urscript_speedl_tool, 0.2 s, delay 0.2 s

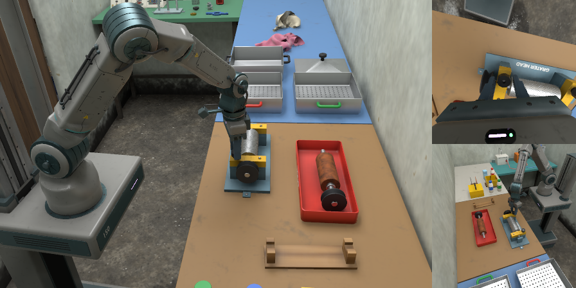R 23 688 993, 1 100 0, -18 0 98, 39. Camera 1647, -3 55 83, 100 5 0

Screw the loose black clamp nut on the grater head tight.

speedl(in_tool([0.000, 0.000, 0.000, 0.00, 0.00, 0.28]), a=5)
rq_move(255)
